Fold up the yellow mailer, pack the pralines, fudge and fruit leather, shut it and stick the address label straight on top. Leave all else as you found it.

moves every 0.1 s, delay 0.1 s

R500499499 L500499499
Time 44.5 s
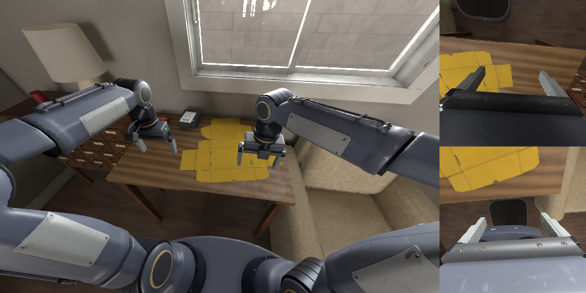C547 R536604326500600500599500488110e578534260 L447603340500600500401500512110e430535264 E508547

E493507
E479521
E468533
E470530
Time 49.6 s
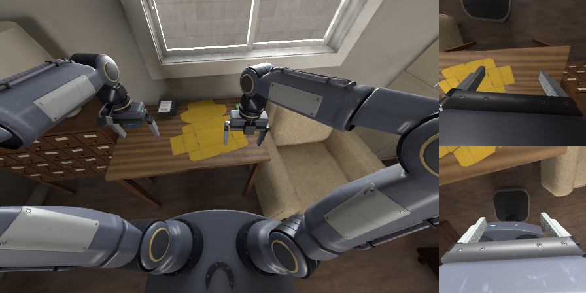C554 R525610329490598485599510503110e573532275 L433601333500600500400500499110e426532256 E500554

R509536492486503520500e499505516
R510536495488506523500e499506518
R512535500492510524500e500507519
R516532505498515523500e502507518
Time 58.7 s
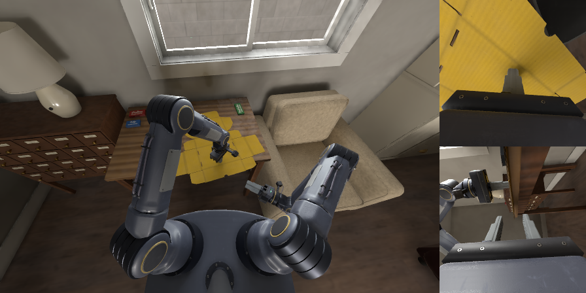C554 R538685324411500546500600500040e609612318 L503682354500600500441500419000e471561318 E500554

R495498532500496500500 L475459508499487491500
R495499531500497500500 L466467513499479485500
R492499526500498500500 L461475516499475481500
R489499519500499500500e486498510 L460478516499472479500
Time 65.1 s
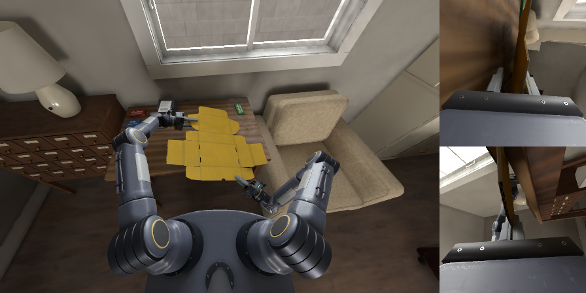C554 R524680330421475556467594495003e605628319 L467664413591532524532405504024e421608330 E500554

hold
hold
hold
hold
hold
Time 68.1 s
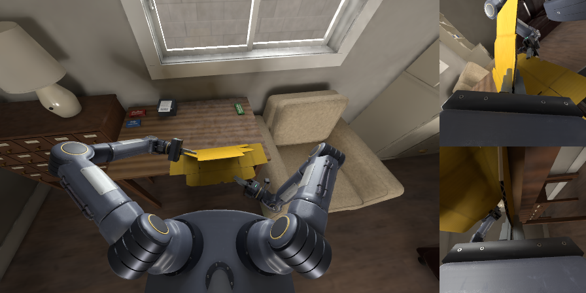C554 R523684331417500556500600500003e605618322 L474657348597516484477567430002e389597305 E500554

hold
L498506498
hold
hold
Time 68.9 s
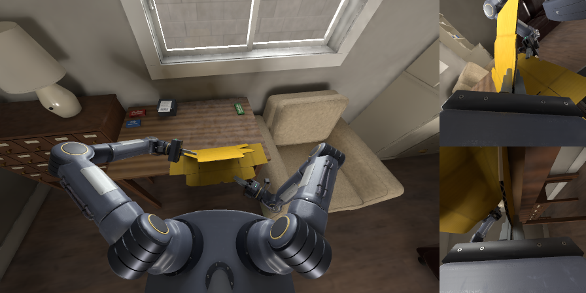C554 R523684331417500556500600500003e605618322 L474655350598511482478558421002e391597307 E500554

R501499499499499500500 L493480542457496493500e516520521
R500496499492499499500 L492485549452494493500
R500493499484499498500 L491492552451493493500
R500489501476499497500e489451506 L491501551452493495500
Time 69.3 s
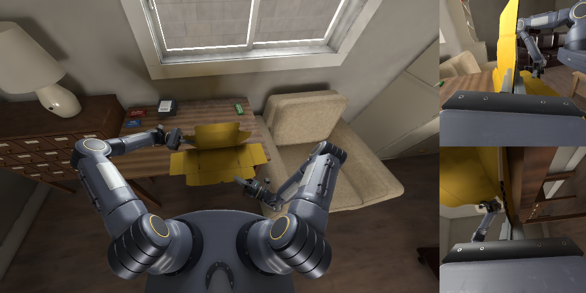C554 R523683331417508555502599488003e604612323 L471646370599489488488499401002e398606316 E500554

R500486503470499496500 L492508547455494496500
R499485505465500495500 L493513540461495498500
R498486507464500495500 L495514531470495499500
R497487509465500495500 L497511518484496501500
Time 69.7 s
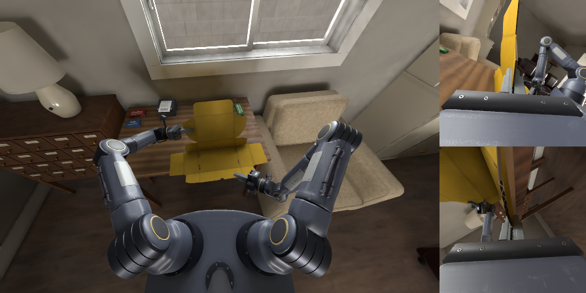C554 R523677332418538543508583444003e596582322 L468649387598480504493448415002e405614321 E500554

R496489510467500496500 L499506508496498502500
R496490511469501496500 L500503502503499503500
R496492512472501497500e471470492 L501501497507499503500
R497494514472501497500e464478499 L501500495510499503500
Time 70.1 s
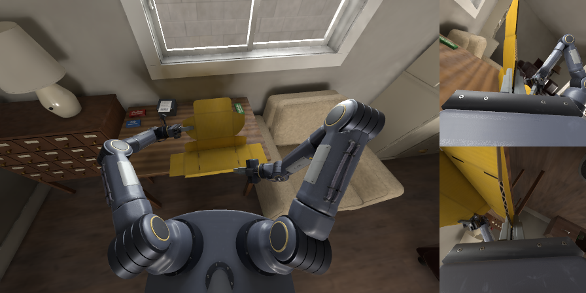C554 R523673336422558521513548414003e585562316 L467649390598483507498450414002e406614321 E500554

R497495515472501497500e461486504 L501500496507500503500
R497496515471501496500
R497498515469501496500 L501502498500500501500
R497500517466501495500
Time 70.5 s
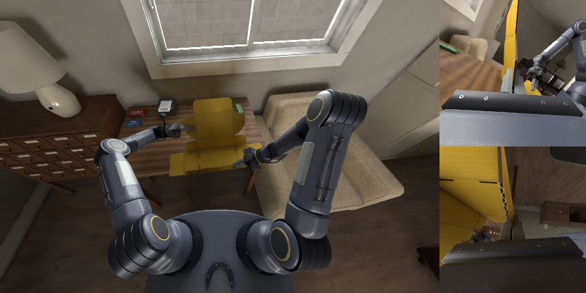C554 R522671342426566492516505401003e568559318 L468649389598484507499455410002e405613321 E500554

R497503516466501495500
R497505515466501494500
R497506513469501495500
R498506510475501496500
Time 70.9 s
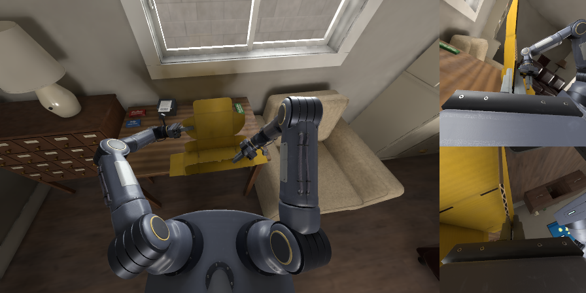C554 R521672349431560459514456411003e557572328 L467649389598484507499455411002e405613320 E500554

R499505507482501497500
R499504504488501497500
R499502501496501499500
R500499497508501500500
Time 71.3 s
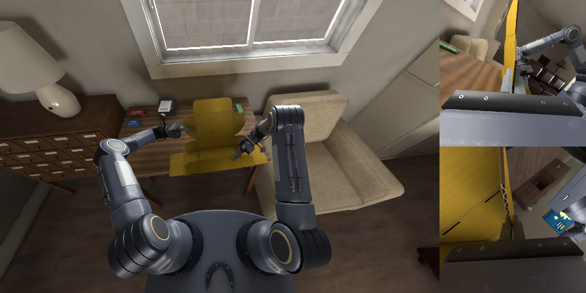C554 R520674351432553449512440421003e555581332 L467649389598484507499455410002e405613320 E500554

R501496493518501502500e502473488
R501495490524501503500
R502496489527500503500
R502497488528500503500
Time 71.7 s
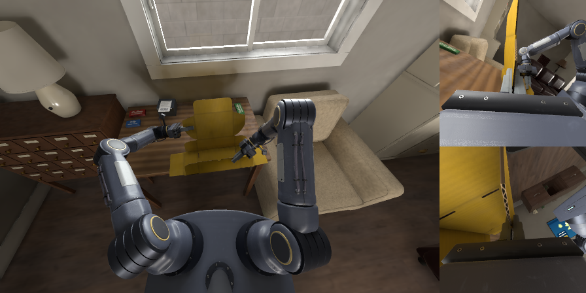C554 R521672347429563468514468406003e558567325 L467649389598484507499456410002e405613321 E500554

R502498488526501503500
R502499490521501502500
R502500493515501501500
hold
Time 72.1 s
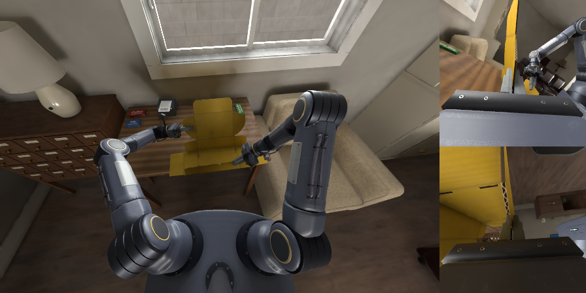C554 R521671343427567489515500401003e566560319 L467649389598484507499456410002e405613321 E500554

hold
hold
L500499499500500500500
R500500500501501500500
hold
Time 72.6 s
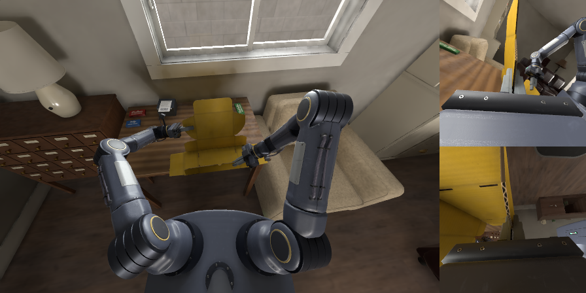C554 R521671343426567490515501401003e567559319 L468649389598484507499456410002e405613321 E500554

hold
L501499499500500500512
hold
hold
hold
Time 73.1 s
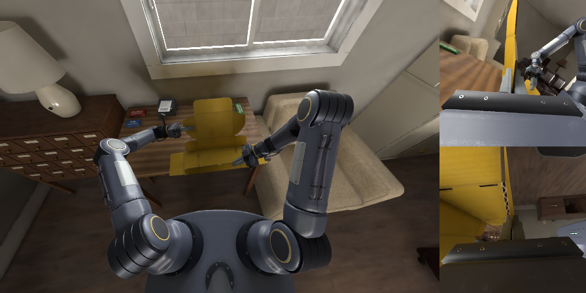C554 R521671343426567490515502401003e567559319 L468649389599484507500456410012e405612321 E500554

R501500499
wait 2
L480505497499501501500
L460510495
L451512495500500502500
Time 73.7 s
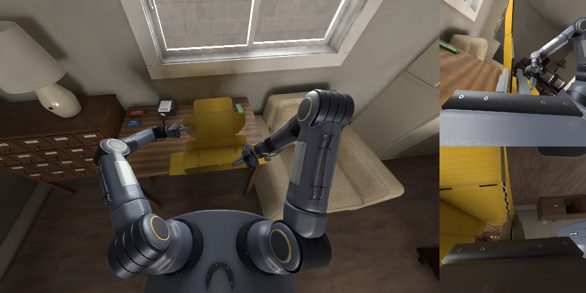C554 R521671343426567490515502401003e567559319 L462650388599485507499455411014e403615319 E500554

L455513496502500505500
L469515499506501513500
L486517503509501522500
L495518505511500526500
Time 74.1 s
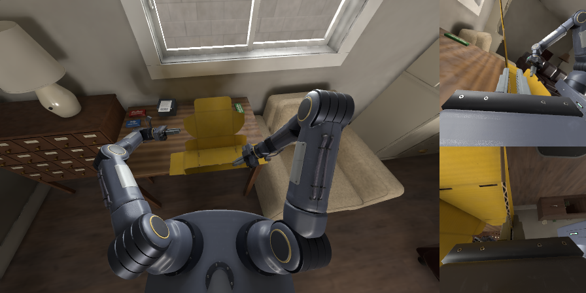C554 R522671343426567491514502401003e568559319 L446657387600499506504460408014e403616319 E500554

L497519505511500527500
L500522505512501527500
L504525506513503527500
L515532506515508522500
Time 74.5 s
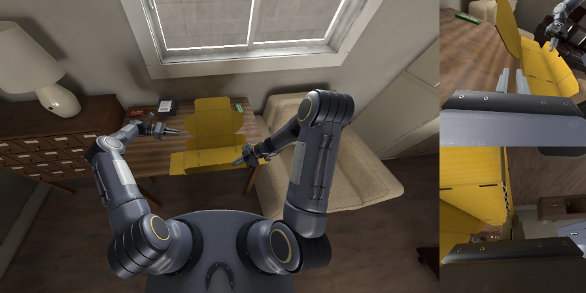C554 R522671343426567491514502401003e567559319 L445666390593537508516481403014e405603320 E500554

L526535505515512515500
L532527500510509507500
L529512493504503500500
L518502480
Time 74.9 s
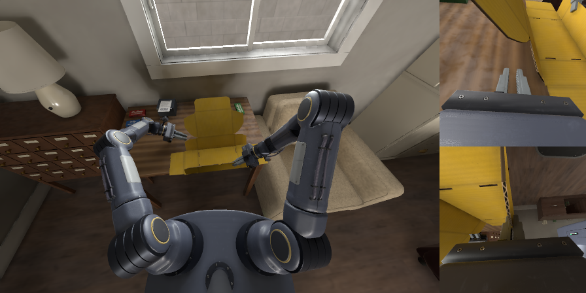C554 R521671343426567490514502401003e567559318 L455679391585552504505499400014e410604324 E500554

L510499467
L505497463500499499500
L504497464500498498500
L505497465500496496500
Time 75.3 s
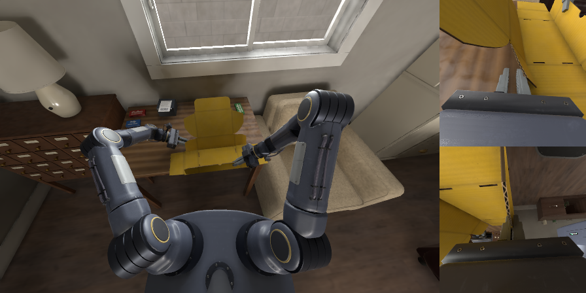C554 R522671343427567490515502401003e567559319 L460679379586550505506500400014e404594317 E500554

L508496467500494495500
L517495470500494494500
R500500501500502500500 L526494476501493493500
L533495487501492492500
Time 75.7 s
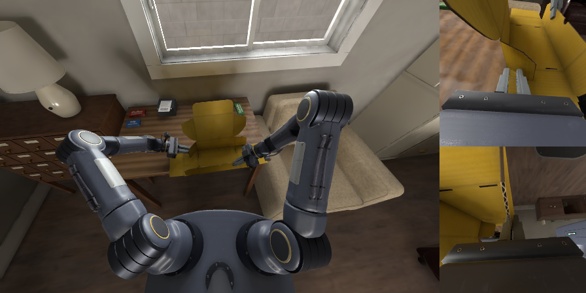C554 R522671343427567489516501401003e567559319 L465677366589543514515499401014e396591310 E500554

L536496498502492492500
L533497508502492493500
L527498513501493495500
L522500515501494496500
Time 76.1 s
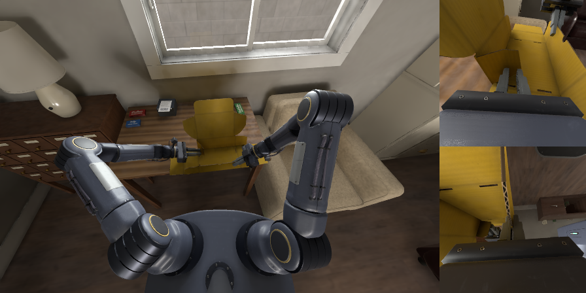C554 R522671343427567490514501401003e567559319 L479676367591533526527500404014e394599310 E500554

L517502516501495497500
L510503512
L503502506
L495496493500501501500e496495495
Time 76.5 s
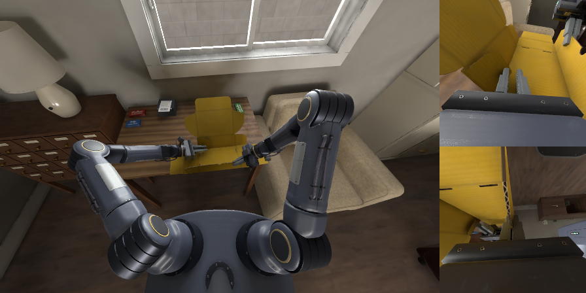C554 R522671343427567491514501401003e567559319 L484677373590530531533499405014e396604312 E500554

L489492482500502502500e490488488
L490493485
hold
hold
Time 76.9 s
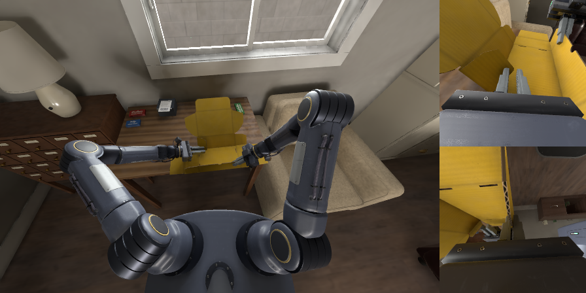C554 R522671343427567491514502401003e567559319 L481675368590531530531500405014e393600309 E500554

hold
hold
L482497485499503503500
L464496471498506507500
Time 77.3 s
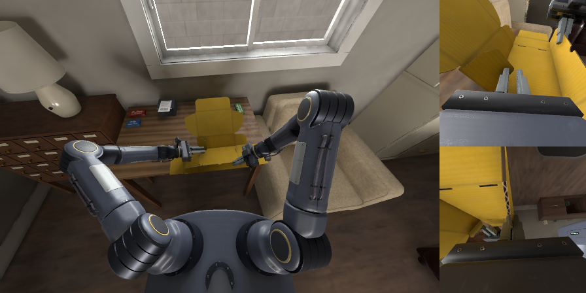C554 R522671343427567491514501401003e567559319 L481675367590532529530500405014e392598307 E500554

L455496468498507508500
L454497469498506507500
L453499469498505507500
L457500467498505506500
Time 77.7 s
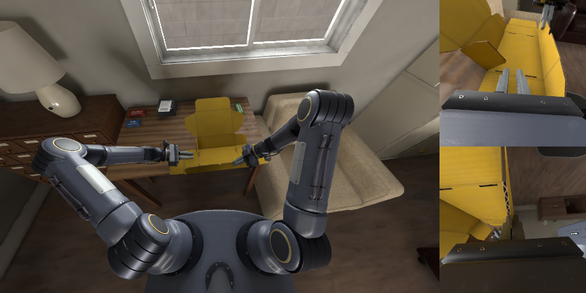C554 R522671343427567491514502401003e567559319 L461673354588542520522500402014e390584299 E500554

L475500460499503505500
L493501451499501504500
L505502446499501503500
L513503450500500503500
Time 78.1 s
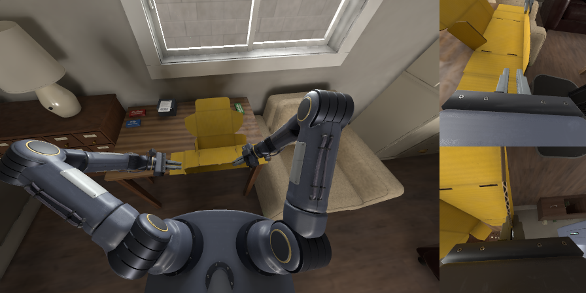C554 R522671343427567490514502401003e567559319 L453674335586549516519499402014e387577289 E500554

L532504471500495502500
L546505495500490500500e488523498
L531504516e494522508
L506502529500499498500
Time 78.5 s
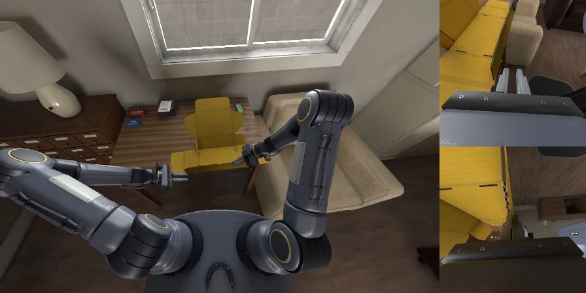C554 R522671343427567490514502401003e567559319 L467676327584550523527500404014e383583287 E500554

L495501534501504497500
L498501532501506496500
L509500531501507495500
L520500529501508495500
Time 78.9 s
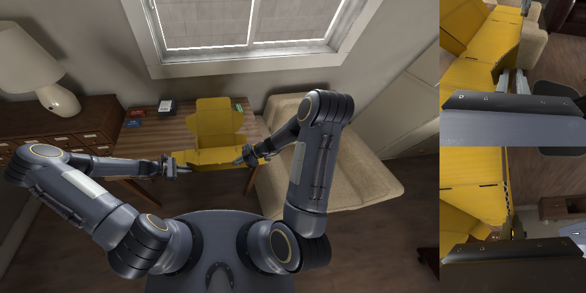C554 R522671344427567492513502401003e567559319 L466677341587545518521500402014e388586298 E500554

L528499521501507495500
L531499511501505494500
L531500503501504494500
L530501498501504495500
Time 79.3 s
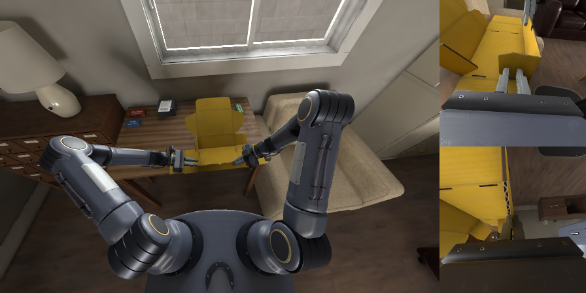C554 R522671343427567491514502401003e567559318 L478677349592538510511499401014e393593307 E500554

L526501494501504495500
L520500491500504496500
L513499491500503497500
L507499494
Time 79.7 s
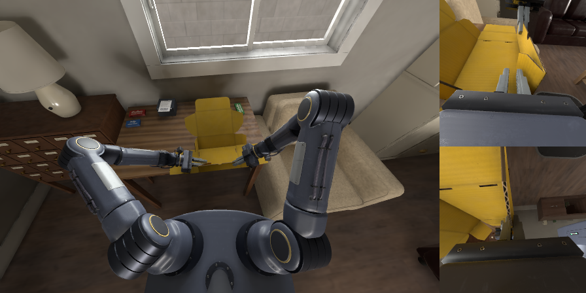C554 R522671343427567491514502401003e567559318 L488677346595532504505499400014e395598311 E500554

L502499497
hold
hold
L492488507500498503514
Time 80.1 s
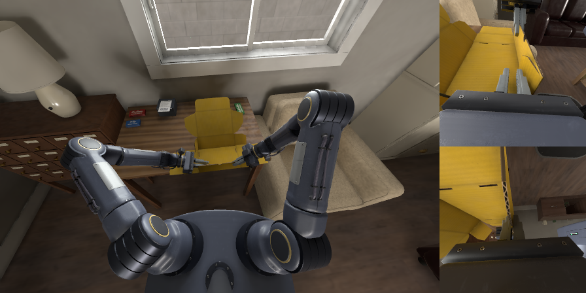C554 R522671343427567490515502401003e567559319 L488677346595531504504499400014e395598311 E500554

L485476513500496506500
L483464506499495514500
L485461491498495521500
L491474474498495524500
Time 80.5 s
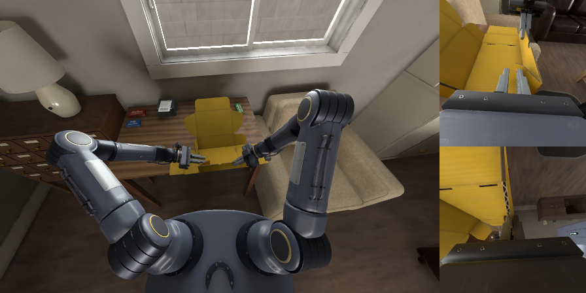C554 R522671343427567490515502401003e567559318 L483666348589545509510499401026e400574304 E500554

L498494464498496523500
L509509475498498515500
L519518493
L523522502
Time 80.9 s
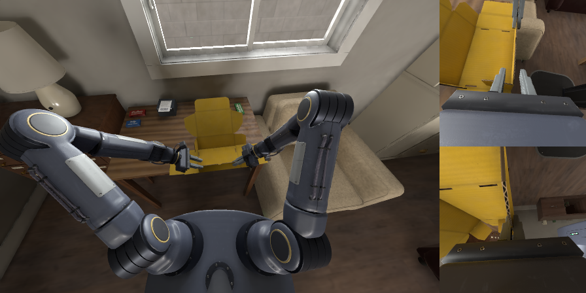C554 R521671343427567490515502401003e567559319 L483665338573567511515500401028e407563303 E500554

L522520503
L514512501
hold
L501499499
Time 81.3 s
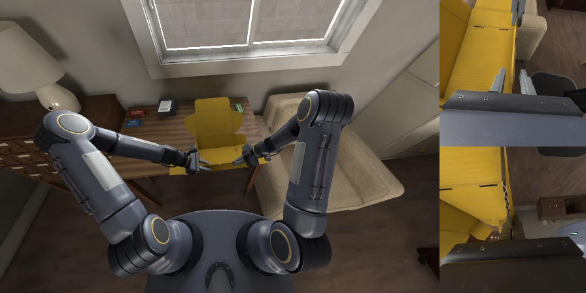C554 R522671343427567490515501401003e567559319 L491672339574567510515499401028e407570308 E500554

hold
L500500499500500500472
hold
hold
hold
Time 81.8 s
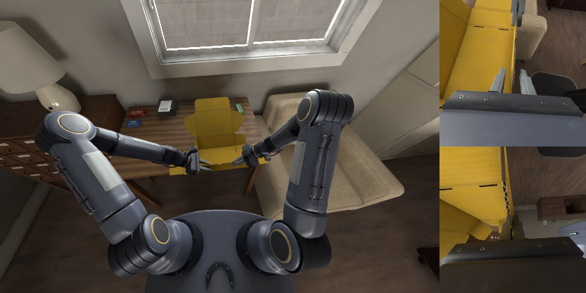C554 R522671343427567490515502401003e567559319 L491672339574567511515499401016e407570308 E500554

hold
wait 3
R500500498500500500511
hold
hold
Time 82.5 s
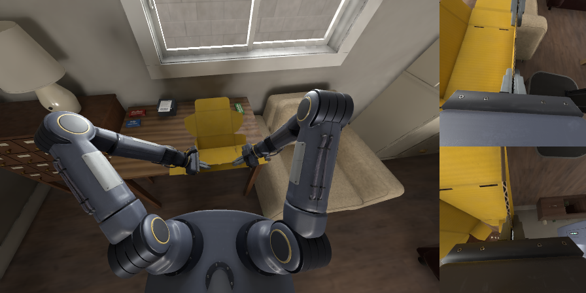C554 R521671343427567490515501401003e567559319 L491672339574567511515500401003e407570308 E500554

L501499499500500500500
R500500499
hold
hold
hold
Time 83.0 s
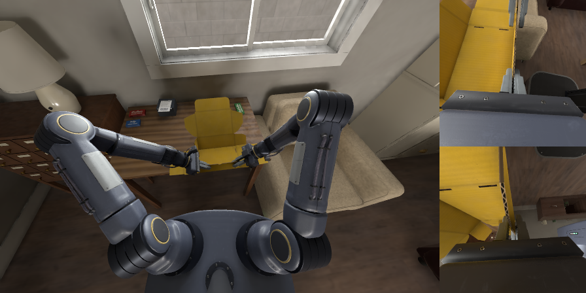C554 R521671343427567490515501401014e567559319 L491672339574567511515500401003e407570308 E500554

R516485501501500501500
R533471502
R542469495499501503500
R544478486498502505500
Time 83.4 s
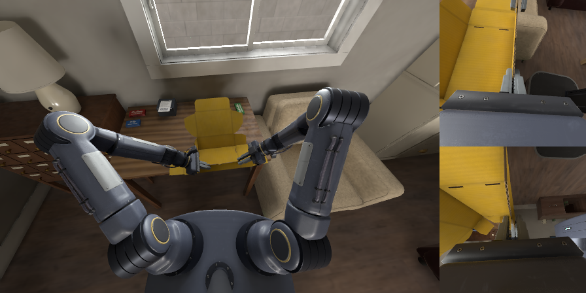C554 R533662343425566491514502401014e572554313 L491672339574567511515500401003e407570308 E500554

R539496480498504509500
R531515480498506511500
R513536489498507511500
R498546501499508510500
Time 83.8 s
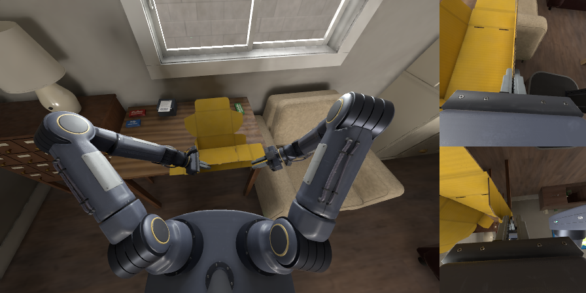C554 R545667337416554495506500400014e585562315 L491671339574567511515500401003e406570308 E500554

R494534517500505506500e507541526
R497513530500500503500
R496502534500496503500
R493501531500494504500
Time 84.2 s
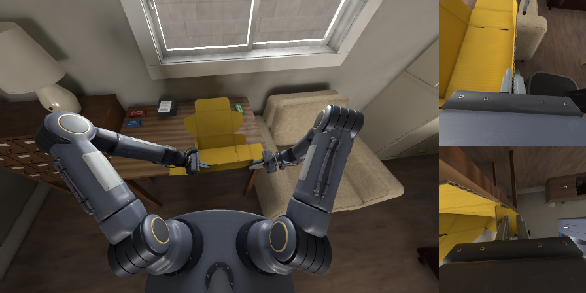C554 R544677345412548497503500400013e586574322 L491672339573567511515500401003e406570308 E500554

R483500527500492504500
R473499523500492504500
R467499513500493506500
R467499502500495506500
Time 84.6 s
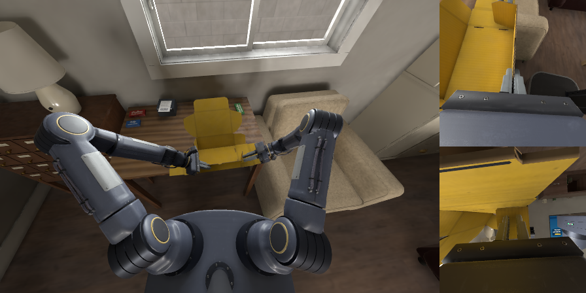C554 R533677356410541485516500401013e580584329 L491672339573567512516500401003e406571308 E500554

R470500495499496506500
R472501491499496505500
R478501487499496505500
R483500485499496504500
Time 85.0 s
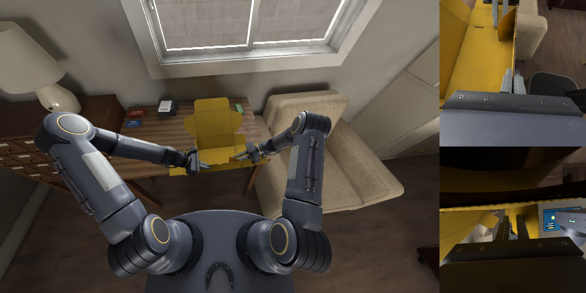C554 R521678353408533479523500403013e577587332 L491672339573567511515500401003e406570308 E500554

R491499489
R496499493500499501500
hold
R500500498
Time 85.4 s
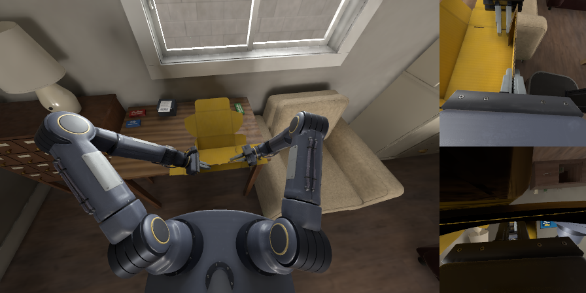C554 R519678350408531476525500403013e576588332 L491672339574567511515500401003e407570308 E500554

hold
hold
R511496509501502499500
R524493520501505498500e506497497
R536491525501508495500e510492494
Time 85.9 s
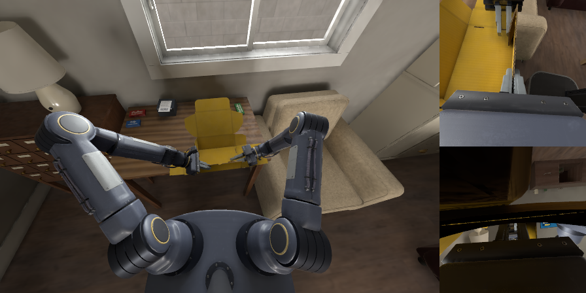C554 R522677353408532478523500403013e578587331 L491672339574567511514500401003e407570308 E500554

R542490526501510494500e513489492
R545493528501511494500
R543497530500511495500
R540500533500511496500
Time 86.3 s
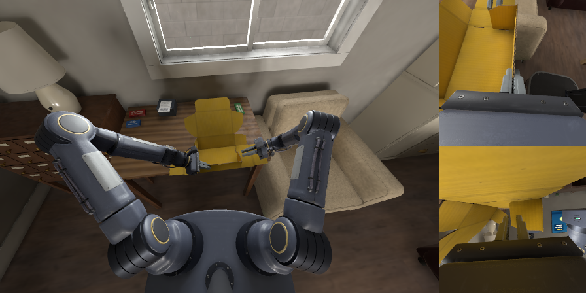C554 R537674363408539490510500401014e582584329 L491672339574567511515500401003e406570308 E500554

R535500536500511496500
R521502543500511496500
R505504549500512497500
R495505552500512498500
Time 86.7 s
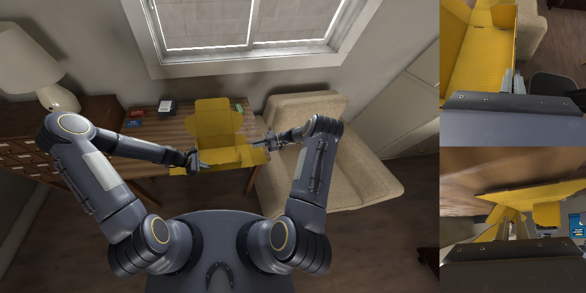C554 R551675383411545507492499400014e585591330 L491672339573567511515500401003e406571308 E500554

R491505550501511498500
R480505545501509499500
R468505534500506499500
R463504517500501499500e476510509
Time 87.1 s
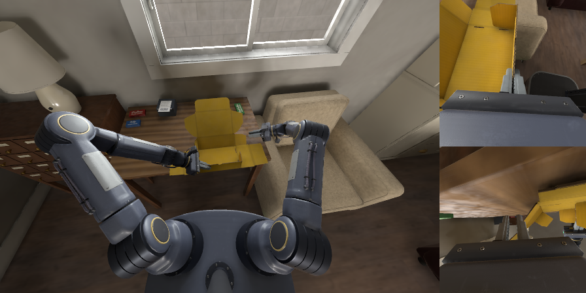C554 R545677403414547519478499402014e580600333 L491672339574567511515500401003e406571308 E500554

R467502500501497500500
R483500479501494500500
R497499463500492500500
R505497458500493499500
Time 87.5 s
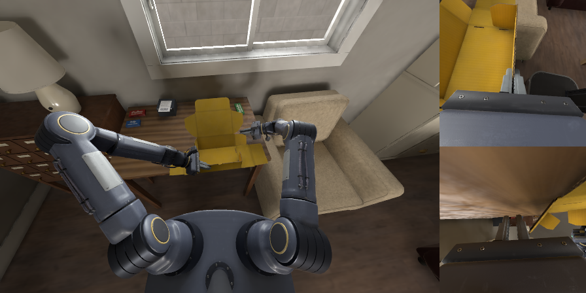C554 R535678400413547515483500401013e576596334 L491672338574567511514500401003e407570308 E500554

R507498459500494499500
R505497464500495501500
R501497466500495503500e505489495
R491495467500495505500e502492497
